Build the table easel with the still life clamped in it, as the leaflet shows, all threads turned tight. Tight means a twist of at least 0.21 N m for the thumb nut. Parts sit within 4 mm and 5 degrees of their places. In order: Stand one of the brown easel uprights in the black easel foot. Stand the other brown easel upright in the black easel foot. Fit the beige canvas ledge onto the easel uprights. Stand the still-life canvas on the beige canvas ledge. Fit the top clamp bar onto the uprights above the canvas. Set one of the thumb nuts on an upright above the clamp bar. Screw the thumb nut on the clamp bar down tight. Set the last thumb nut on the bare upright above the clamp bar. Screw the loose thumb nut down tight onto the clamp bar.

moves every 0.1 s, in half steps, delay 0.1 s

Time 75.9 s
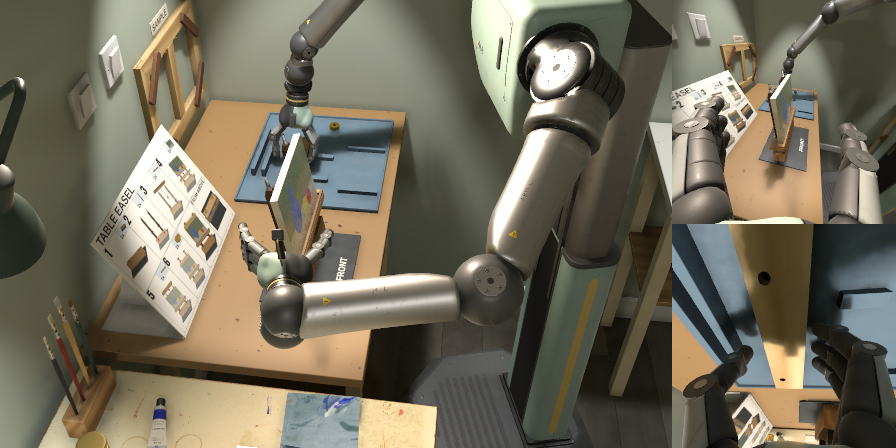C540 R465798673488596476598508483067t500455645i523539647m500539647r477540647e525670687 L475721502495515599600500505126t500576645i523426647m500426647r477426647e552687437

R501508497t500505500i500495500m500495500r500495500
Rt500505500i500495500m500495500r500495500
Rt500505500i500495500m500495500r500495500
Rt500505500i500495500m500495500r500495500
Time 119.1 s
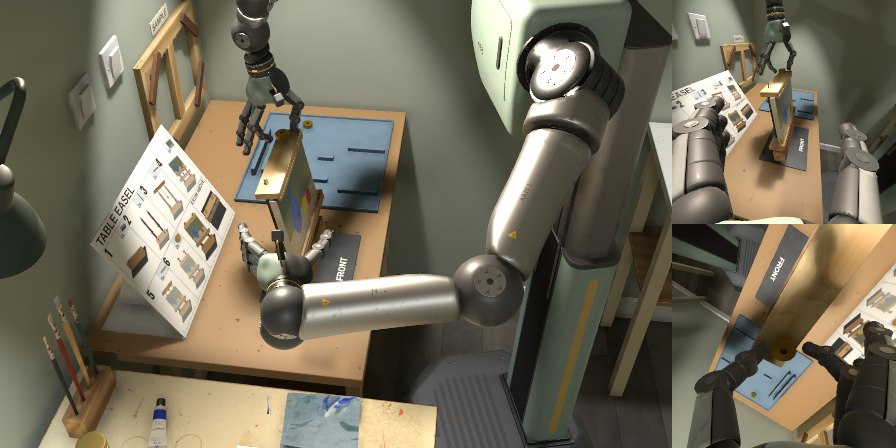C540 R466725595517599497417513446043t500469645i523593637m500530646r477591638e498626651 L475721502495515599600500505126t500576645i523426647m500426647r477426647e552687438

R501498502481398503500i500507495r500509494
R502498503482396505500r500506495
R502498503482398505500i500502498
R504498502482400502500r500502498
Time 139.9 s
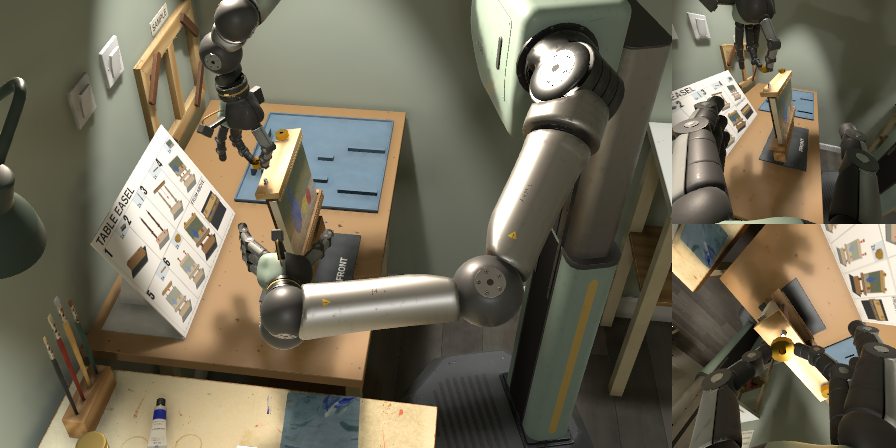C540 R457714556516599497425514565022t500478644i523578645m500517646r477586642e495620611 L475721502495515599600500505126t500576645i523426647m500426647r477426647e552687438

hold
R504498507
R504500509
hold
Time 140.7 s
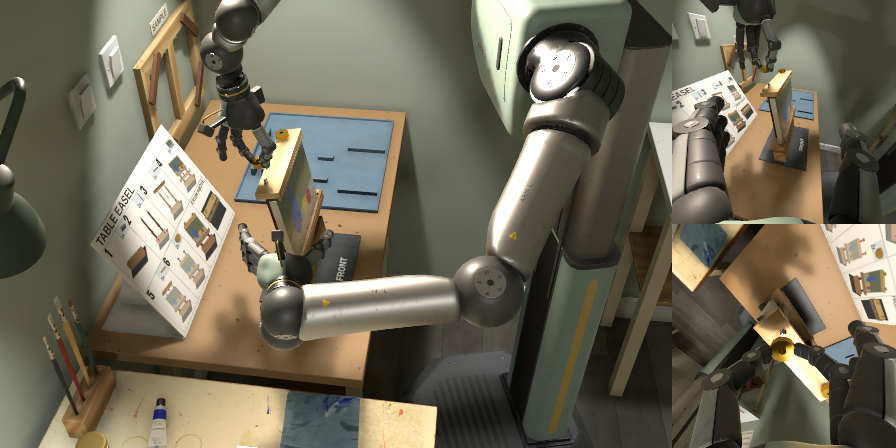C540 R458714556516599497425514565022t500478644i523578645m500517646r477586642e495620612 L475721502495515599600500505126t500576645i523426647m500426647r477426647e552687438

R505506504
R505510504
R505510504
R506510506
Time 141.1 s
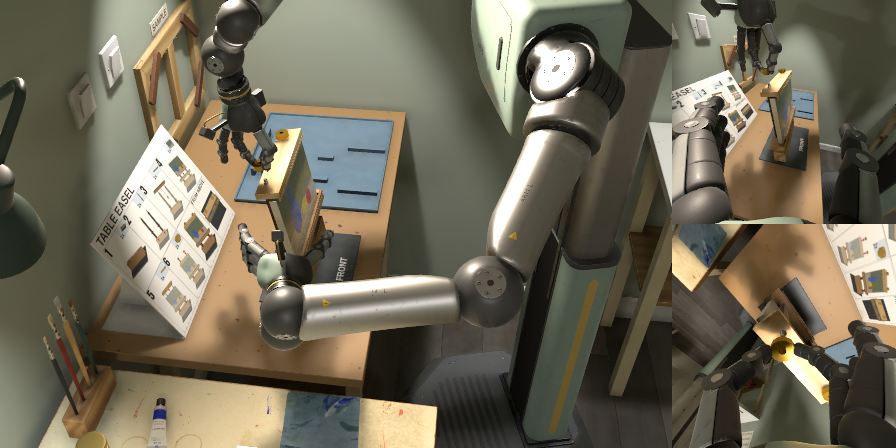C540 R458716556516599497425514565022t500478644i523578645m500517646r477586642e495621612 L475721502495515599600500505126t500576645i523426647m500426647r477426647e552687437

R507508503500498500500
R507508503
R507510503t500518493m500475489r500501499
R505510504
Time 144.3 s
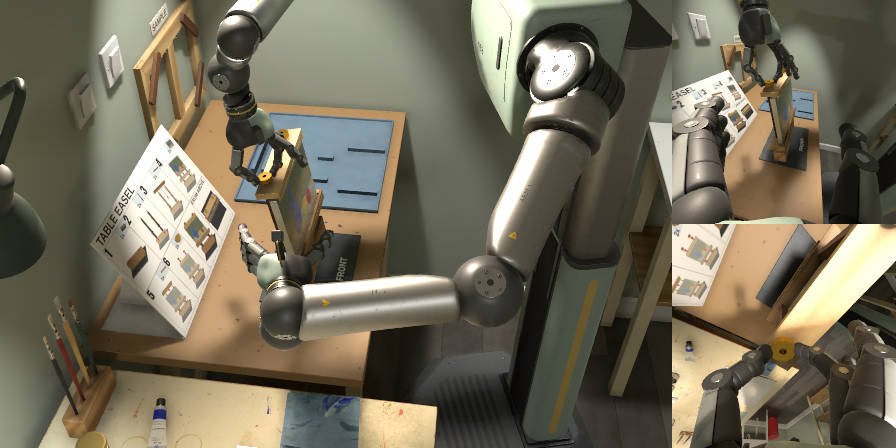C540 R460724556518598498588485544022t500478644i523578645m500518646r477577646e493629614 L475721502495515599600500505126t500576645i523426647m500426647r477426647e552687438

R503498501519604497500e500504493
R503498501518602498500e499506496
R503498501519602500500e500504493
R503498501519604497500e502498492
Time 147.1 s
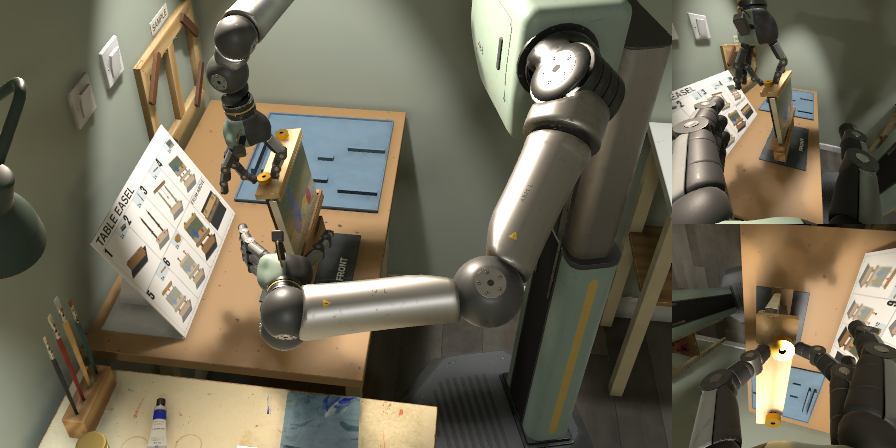C540 R459724556517599498401517497026t500475644i523578645m500519647r477577646e492631614 L475721502495515599600500505126t500576645i523426647m500426647r477426647e552687438

R507496503491456501500t500493500i500509496m500509500r500509495e504484488
R504496502487430502500t500491501i500513493m500511500r500514492
R504496502482410502500t500494501i500514492m500508501r500516490
R504498502481402503500t500498501i500513491r500515490
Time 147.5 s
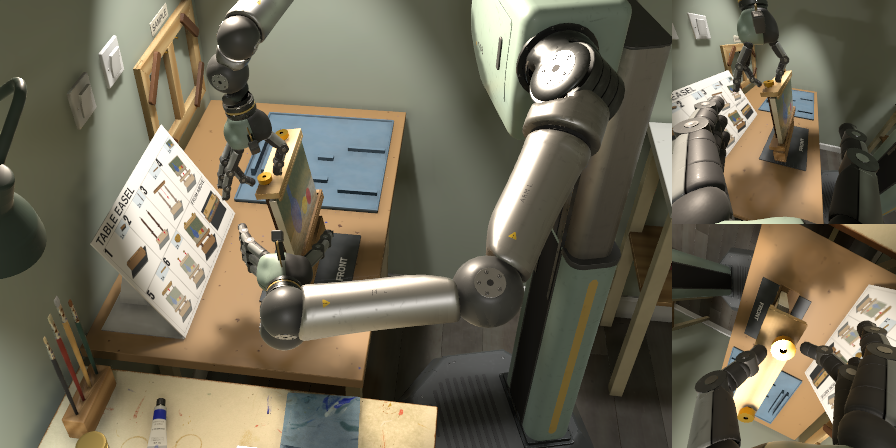C540 R460724556517598498411515457041t500469644i523588640m500528646r477587640e493628613 L475721502495515599600500505126t500576645i523426647m500426647r477426647e552687438

R502498503481398503500i500511492m500501500e509474485
R502498503481396503500i500508494r500507494
R502498503481398503500i500505496r500504496
R502498503481400503500r500503497e502498492
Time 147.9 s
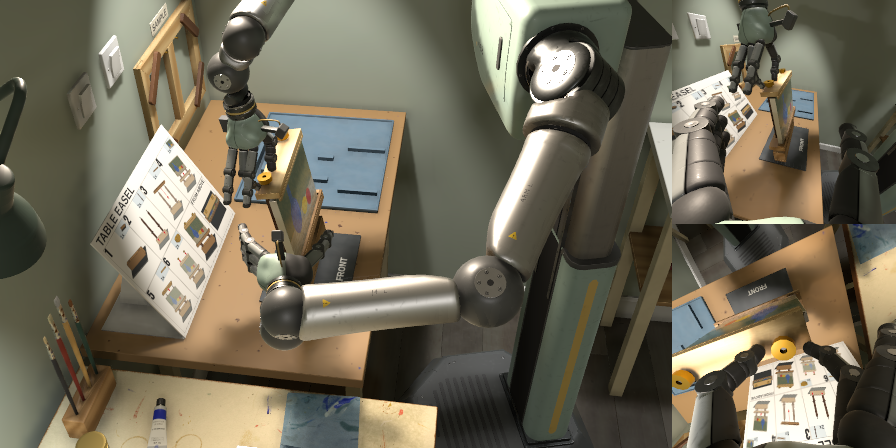C540 R460724556517599498465504406044t500469645i523601631m500530646r477600631e495622611 L475721502495515599600500505126t500576645i523426647m500426647r477426647e552687438

R503498505481398503500i500501499
R502498503482398502500e500506493
R502498503482398502500e499508491
R504500502479398502500e498506494
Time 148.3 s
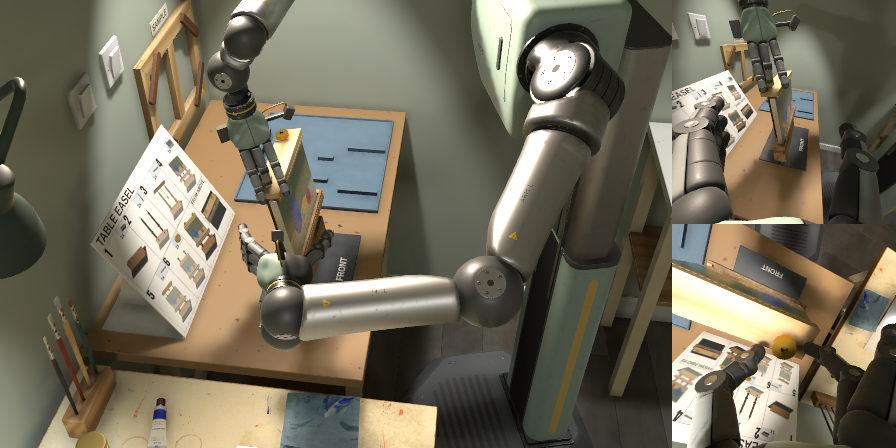C540 R460724556517599498541491409044t500469645i523602630m500530646r477602629e495621610 L475721502495515599600500505126t500576645i523426647m500426647r477426647e552687438

R504498502481400503500e500502493
R502498503481400503500e499506491
R502498503481398503500e499506491
R502498503481398503500e499504491
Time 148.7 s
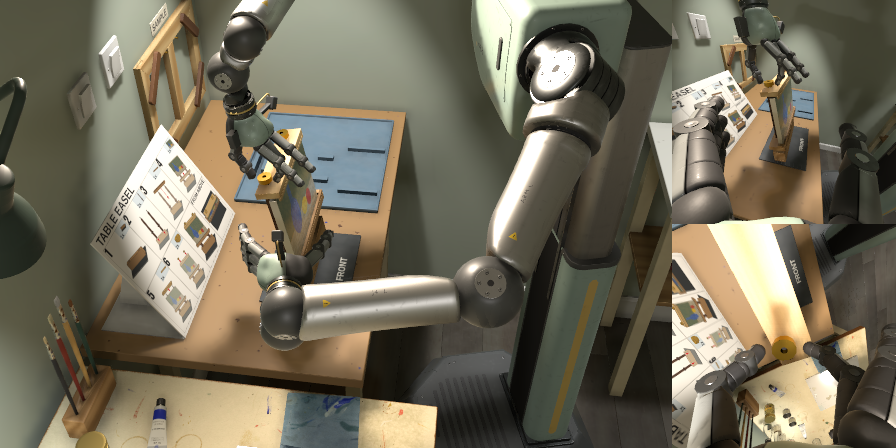C540 R460724556517598498592483463044t500469645i523602629m500530646r477602629e495621610 L475721502495515599600500505126t500576645i523426647m500426647r477426647e552687437

R504498502481396503500e499504491
R504498502481400503500e499506491
R502498503481400503500e499506491
R502498503481398503500e499504488
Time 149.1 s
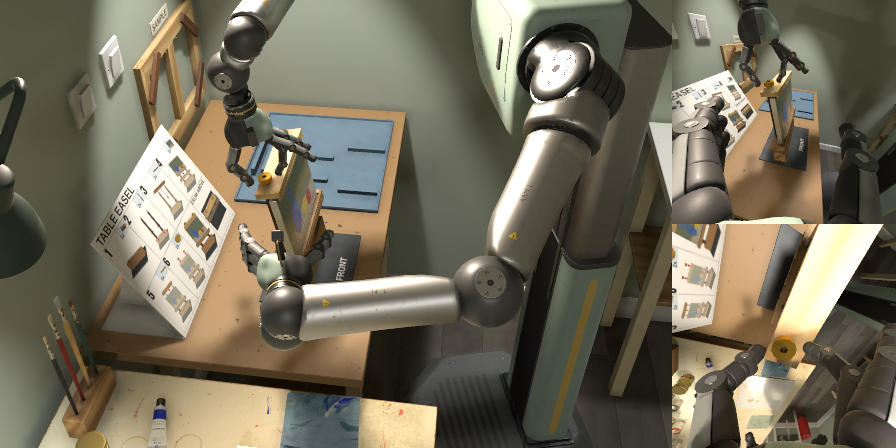C540 R460724556517598498591485540044t500469645i523602629m500530646r477602629e495621610 L475721502495515599600500505126t500576645i523426647m500426647r477426647e552687438

R502498503481398503500e501502490
R504500502481400503500e499506491
R504498502481398503500e498506494
R502498503481398503500e499504491
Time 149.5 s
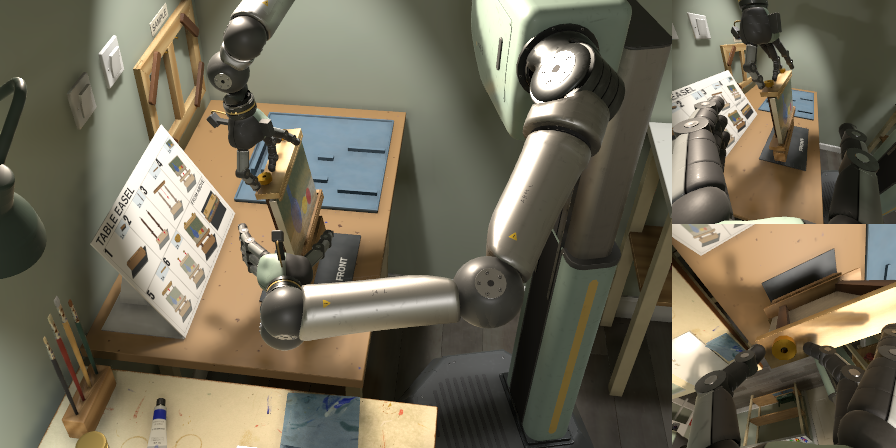C540 R460724556517598498537496593044t500469645i523602629m500530646r477602629e495621610 L475721502495515599600500505126t500576645i523426647m500426647r477426647e552687437

R502498503481398503500e499504491
R502498503481398503500e499506491
R502498503482402502500
R504498502484418501500
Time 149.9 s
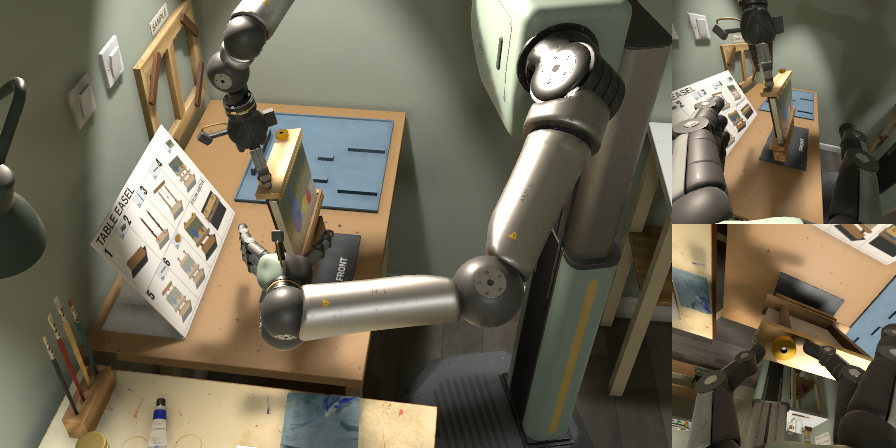C540 R460724556517598498462509592044t500469645i523602629m500530646r477602629e495621610 L475721502495515599600500505126t500576645i523426647m500426647r477426647e552687438

R504498502489444502500
R503498505494470502500
hold
R502500503
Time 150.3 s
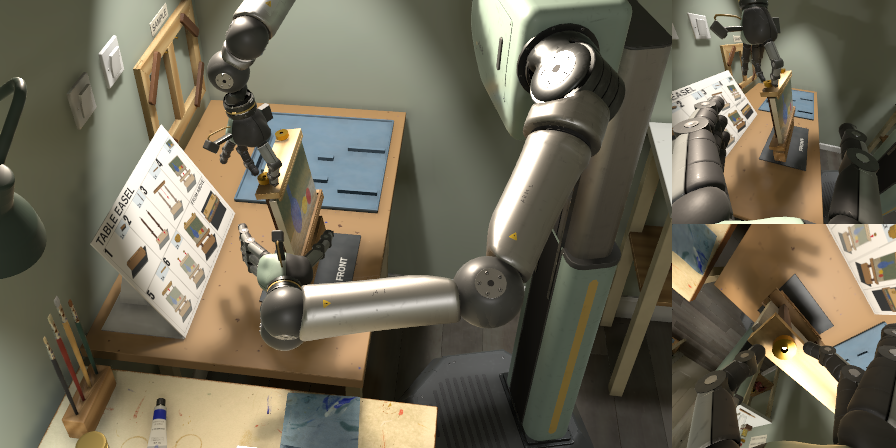C540 R460724556517599498432513572044t500469645i523602629m500530646r477602629e496618609 L475721502495515599600500505126t500576645i523426647m500426647r477426647e552687437

R502500503500500500500
hold
Rt500502500m500499500
R504500502500504500500t500506500m500495500
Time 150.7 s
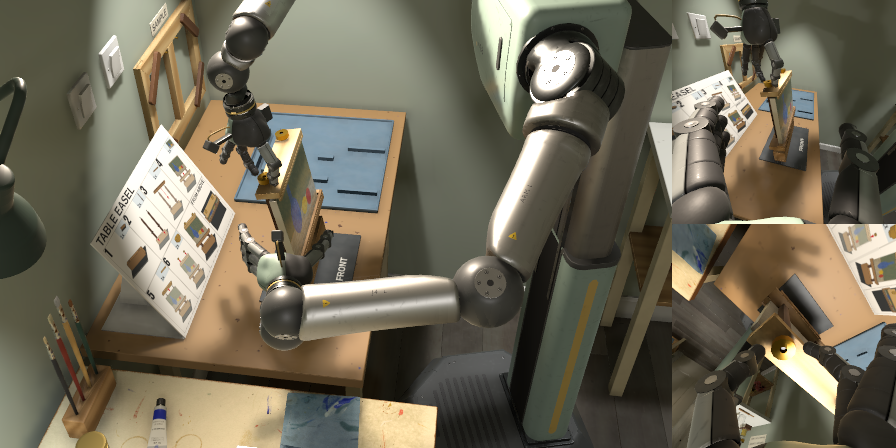C540 R460724556517598498432514572044t500469645i523602629m500530646r477602629e496618609 L475721502495515599600500505126t500576645i523426647m500426647r477426647e552687438

R504500502500508500500t500509500m500492500
Rt500511500m500489500
R502498503500504500500t500511500m500489500
Rt500504499m500495499r500500501
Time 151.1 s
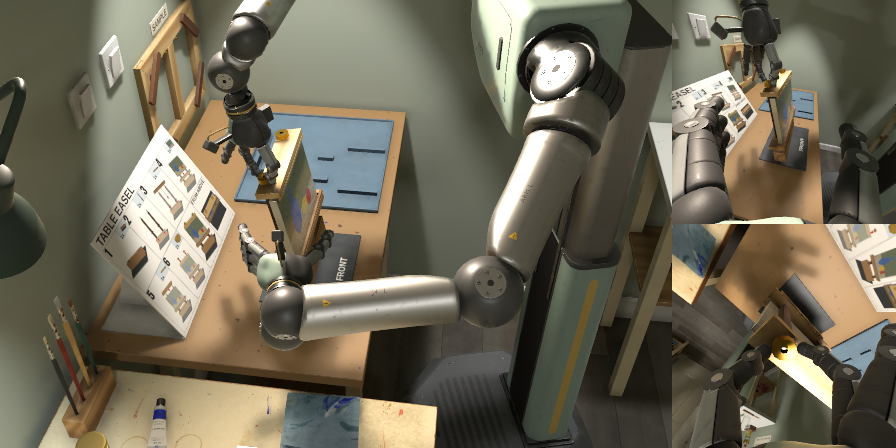C540 R460724556517598497435513575027t500477645i523602629m500522647r477602629e496618609 L475721502495515599600500505126t500576645i523426647m500426647r477426647e552687438

R502498503502502499500t500510496i500496503m500485494r500498502
R502500503t500517492i500494505m500474487r500494505
R501500502501506502500t500520491i500494505m500470486r500494505
R502498503504524502500t500521491i500494505m500470486r500494505
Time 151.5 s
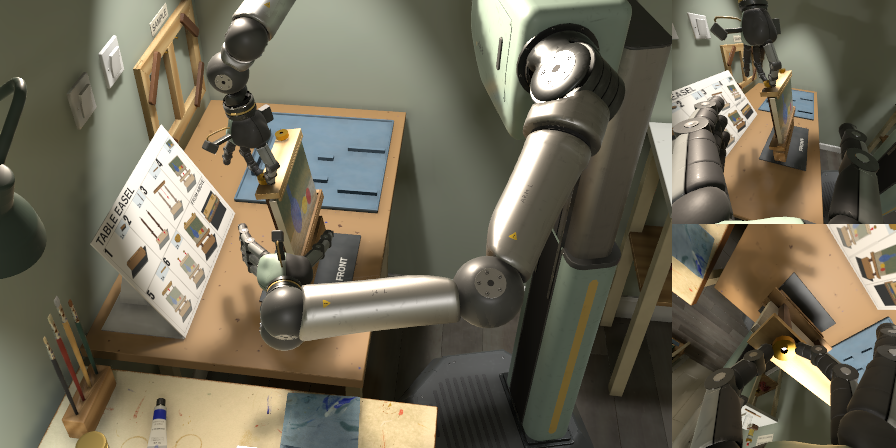C540 R460724556518598498436513576023t500479645i523598633m500520646r477599632e496618609 L475721502495515599600500505126t500576645i523426647m500426647r477426647e552687438

R502496503509546499500i500494505r500494505
R502498503513572498500i500493505r500493505
R501498502518594498500i500493504r500493504
R501498502518600498500r500493504
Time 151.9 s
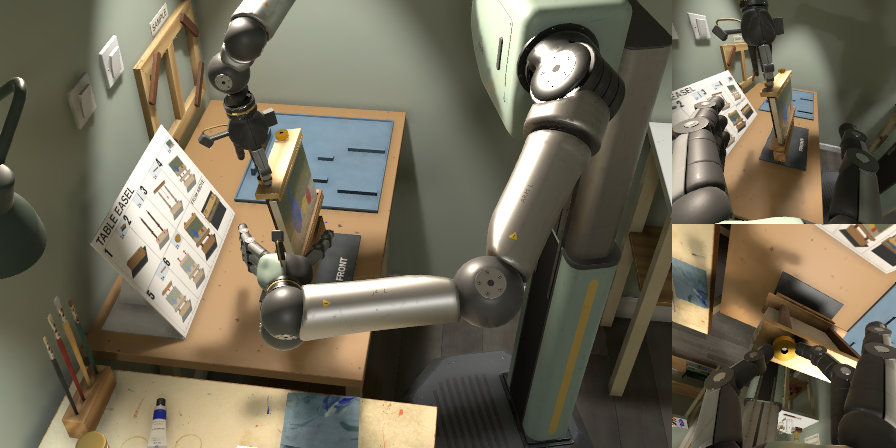C540 R460724556517599498474507596022t500480644i523591639m500520646r477591638e495621610 L475721502495515599600500505126t500576645i523426647m500426647r477426647e552687438

R502498503518602498500i500495503r500493504
R504498502519604497500i500493504r500493504
R504498502519606497500i500493504r500493504
R504498502519604497500e496518498
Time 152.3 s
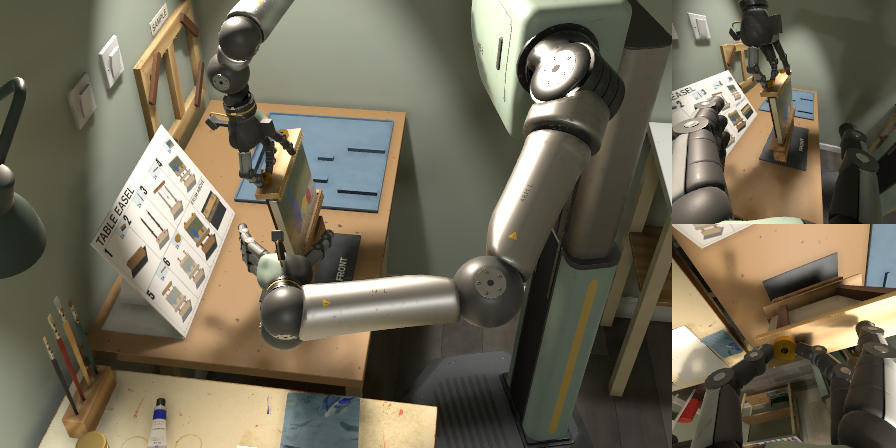C540 R460724556517598498549493587022t500480644i523583643m500520646r477583643e493627613 L475721502495515599600500505126t500576645i523426647m500426647r477426647e552687438

R502498503519602497500e500504493
R502498503521604498500e500504493
R504498502521604498500e500504493
R504498502519606497500e500506493
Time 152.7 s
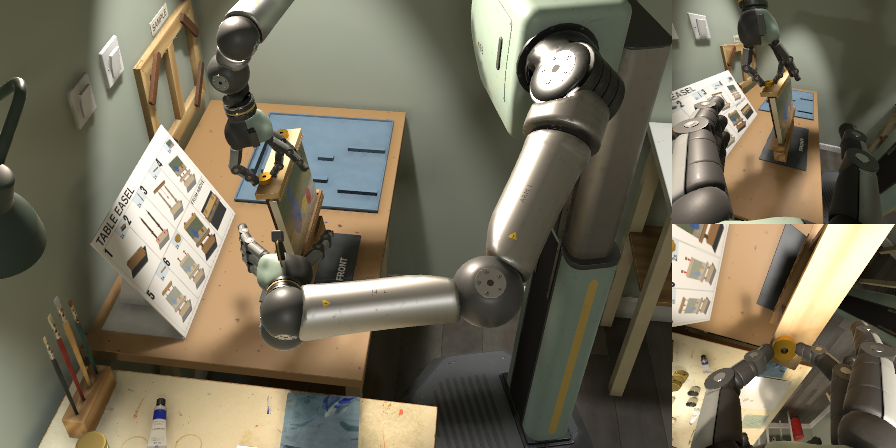C540 R460724556517599498595484526022t500480644i523580644m500520646r477580645e493629613 L475721502495515599600500505126t500576645i523426647m500426647r477426647e552687438

R502498503519604497500e500504493
R502498503519604497500e501500494
R504498502521604498500e500504493
R504498502521604498500e500504493
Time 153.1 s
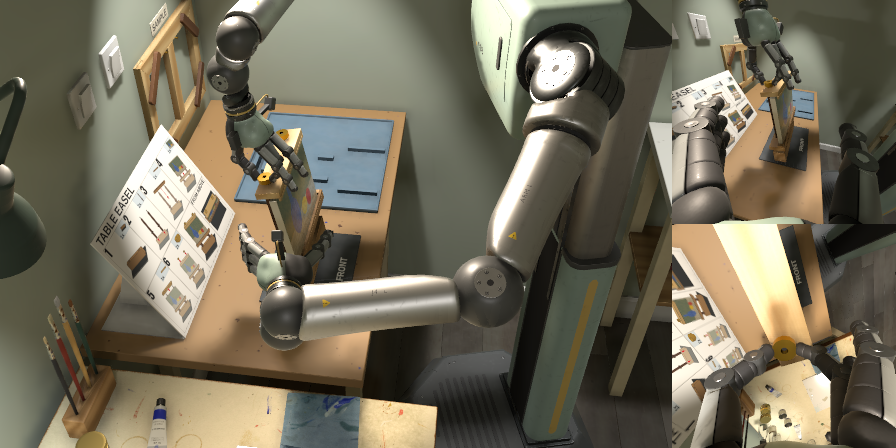C540 R460724556518598498585484449022t500480644i523580644m500520646r477579645e493629613 L475721502495515599600500505126t500576645i523426647m500426647r477426647e552687438

R502498503518604498500e501498490
R501498502518604498500e500502493
R504498502519606497500e499506496
R504498502519604497500e500504493
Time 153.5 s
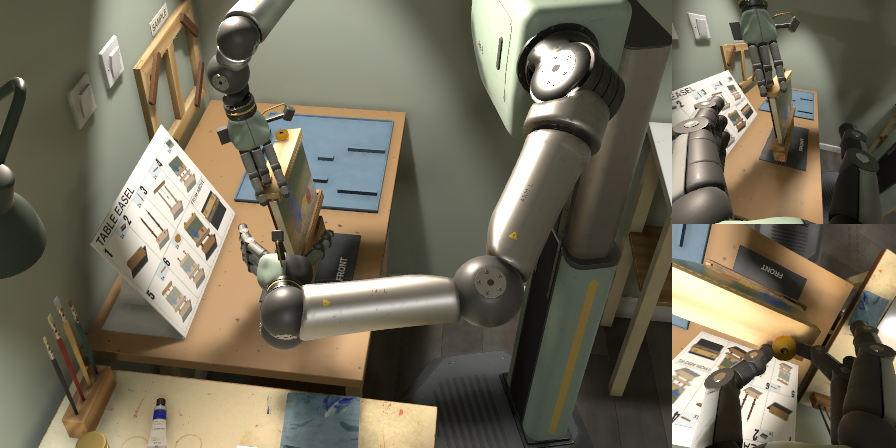C540 R460724556517598498523493403022t500480644i523580644m500519646r477579645e493629613 L475721502495515599600500505126t500576645i523426647m500426647r477426647e552687438

R503498501521604498500e501502490
R503498501521602498500e501502490
R503498501519606497500e501500494
R503498501518604498500e500502493
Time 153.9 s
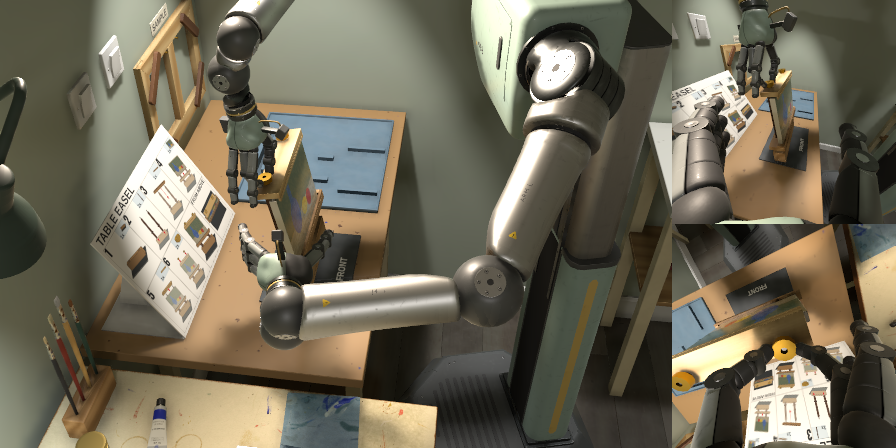C540 R460724556517598498448507415022t500480644i523580644m500519646r477579645e492629613 L475721502495515599600500505126t500576645i523426647m500426647r477426647e552687438

R503498501518600498500e500502493
R503498501515582497500
R503498501511558498500
R501498502506532498500
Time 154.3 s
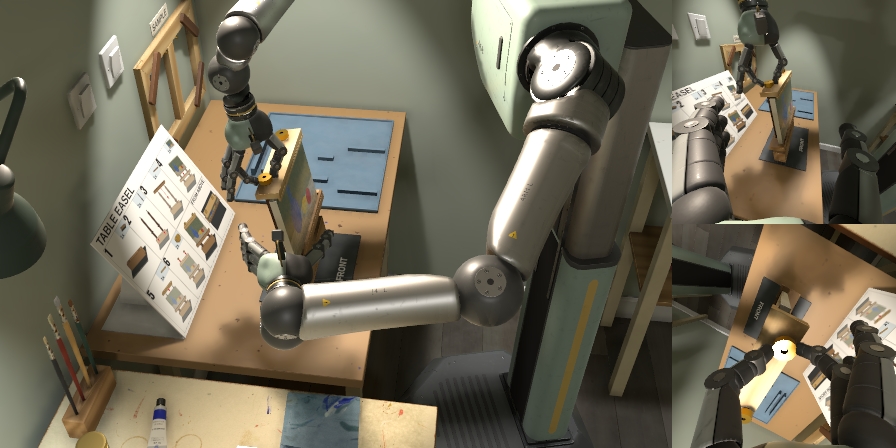C540 R460725556517598498407516467022t500480644i523580644m500519646r477579645e492630613 L475721502495515599600500505126t500576645i523426647m500426647r477426647e552687438

hold
hold
R504498502501502502500t500516494i500499500m500477491r500499500
R503498501501506502500t500505499m500492498
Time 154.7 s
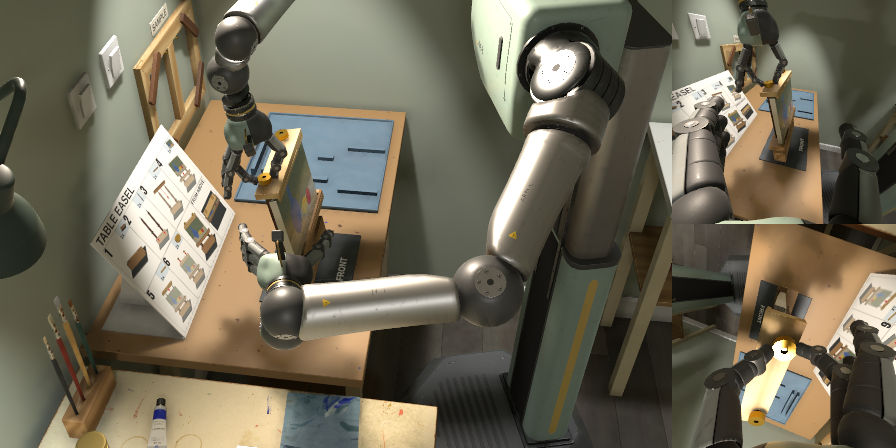C540 R460725556518598498404517477022t500480644i523580645m500519646r477579645e492631613 L475721502495515599600500505126t500576645i523426647m500426647r477426647e552687438

R503498501500506500500t500499500i500501500m500500501r500501500
Ri500501500m500501500r500501500
Rt500500499
R504500502500498500500t500500499m500501499
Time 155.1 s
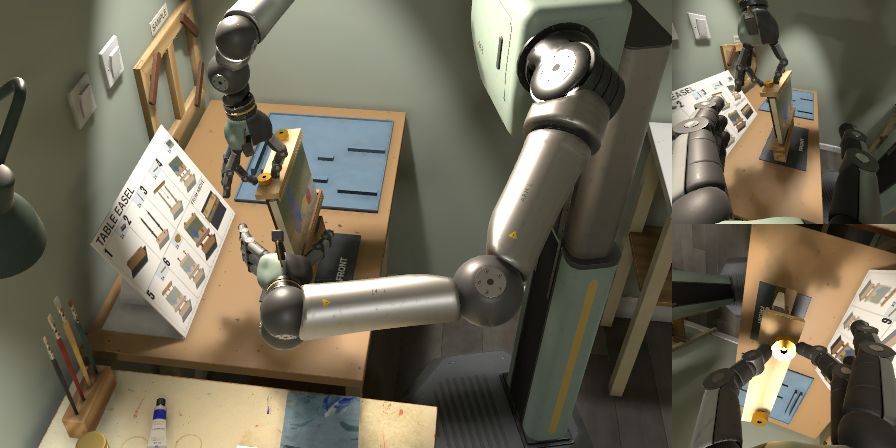C540 R460724556517598498403516480027t500477645i523580644m500521647r477580645e492631614 L475721502495515599600500505126t500576645i523426647m500426647r477426647e552687438

R502498503496480501500t500498499m500503499
R502498503491454501500t500493500i500507496m500507500r500507496
R502498503487426502500t500490500i500512493m500508500r500513492e506482487
R503498505482404502500t500492501i500516489m500506501r500517489
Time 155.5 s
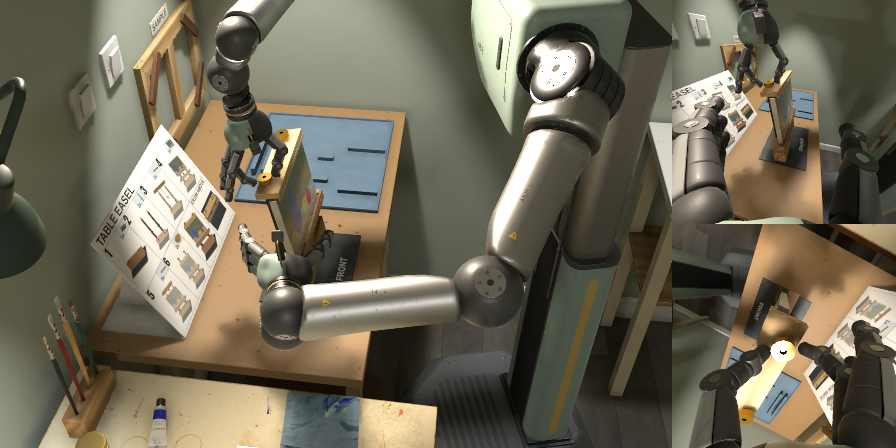C540 R460725556517598498411515458034t500474644i523584643m500526646r477583643e492630613 L475721502495515599600500505126t500576645i523426647m500426647r477426647e552687438

R502498503481394503500t500496500i500514490r500513491e509472485
R504498502481396503500i500511492r500510492
R502498503479396502500r500507495
R503498505479394502500i500503497
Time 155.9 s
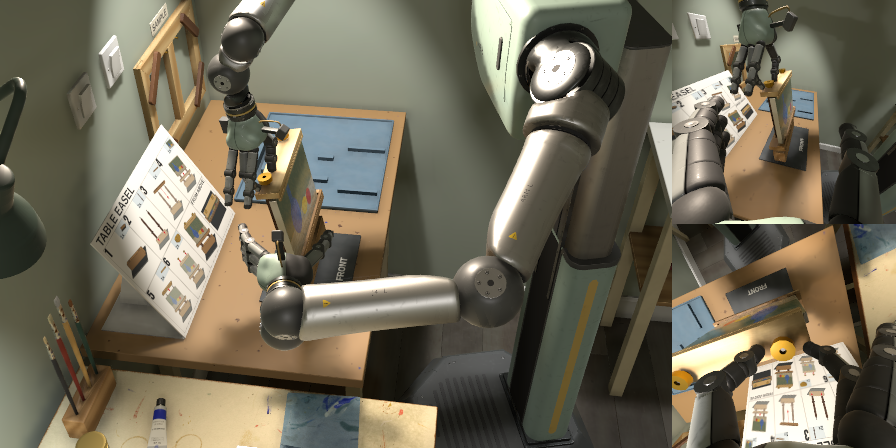C540 R460724556517598498466504406044t500468645i523601631m500530647r477599632e494624611 L475721502495515599600500505126t500576645i523426647m500426647r477426647e552687437

R503498505479392504500e505488489
R502498503479392504500i500503497r500501499e500502493
R502498503481396503500i500503498e498508494
R502498503479396502500e498506494
